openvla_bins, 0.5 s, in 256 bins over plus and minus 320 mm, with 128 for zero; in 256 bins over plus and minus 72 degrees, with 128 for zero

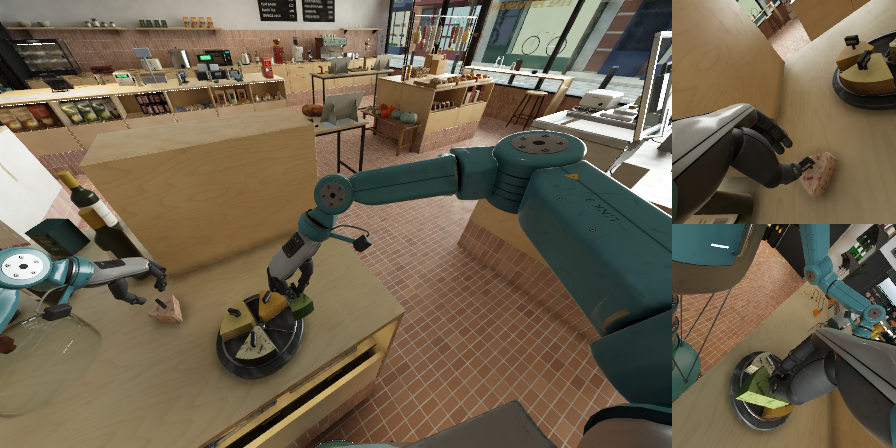R -85 137 462, -2 76 65, -85 32 -41, 3, tips 15 36 124, 21 53 126, 4 54 125. L -452 168 546, 0 76 65, -49 57 -66, 27, tips 15 -26 124, 21 -67 125, 4 -68 125. Base. Camera 600, 0 -76 -65

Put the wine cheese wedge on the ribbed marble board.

107 145 130 127 94 99 0 128 128 128 128 128 128 128 128 128 128 130 130 128 128 128 72 128 128 128 128 128 128 128 128 128 128 128 128
